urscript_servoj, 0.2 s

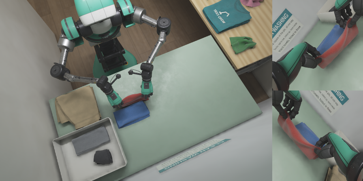R joints 98 37 -71 93 58 -73 41, 655 -87 109, 7 1 -100, 97 25 7, 1, tips 18 43 122, 21 60 126, 4 58 125, -13 53 122, -27 54 109. L joints 115 39 -93 89 76 -57 34, 668 93 107, 6 -4 -100, -93 37 -7, 0, tips 19 -42 123, 22 -58 126, 4 -56 126, -13 -50 122, -28 -52 109. Torso joints 136. Base. Camera 934 -54 1206, -27 9 -96, 39 92 -2
servoj([1.7123, 0.6403, -1.2382, 1.6270, 1.0120, -1.2756, 0.7124]) # right
rq_move(252) # right
set_thumb([0.018, 0.043, 0.122]) # right
set_index([0.021, 0.060, 0.126]) # right
set_middle([0.004, 0.058, 0.125]) # right
set_ring([-0.013, 0.053, 0.122]) # right
set_little([-0.027, 0.054, 0.109]) # right
servoj([2.0010, 0.6847, -1.6260, 1.5498, 1.3268, -0.9872, 0.5881]) # left
rq_move(254) # left
set_thumb([0.019, -0.042, 0.123]) # left
set_index([0.022, -0.058, 0.126]) # left
set_middle([0.004, -0.056, 0.126]) # left
set_ring([-0.013, -0.050, 0.122]) # left
set_little([-0.028, -0.052, 0.109]) # left
set_torso([0.136])
set_base([0.000, 0.000, 0.0000])

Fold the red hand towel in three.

servoj([1.7324, 0.5925, -1.2229, 1.4974, 1.0700, -1.2578, 0.5928]) # right
rq_move(255) # right
set_thumb([0.020, 0.070, 0.108]) # right
set_index([0.020, 0.040, 0.118]) # right
set_middle([0.005, 0.048, 0.120]) # right
set_little([-0.027, 0.055, 0.109]) # right
servoj([2.0210, 0.6203, -1.6339, 1.4577, 1.3458, -1.0161, 0.5839]) # left
rq_move(255) # left
set_thumb([0.020, -0.072, 0.107]) # left
set_index([0.020, -0.038, 0.117]) # left
set_middle([0.005, -0.045, 0.120]) # left
set_ring([-0.013, -0.051, 0.122]) # left
set_base([0.000, 0.000, 0.0001])
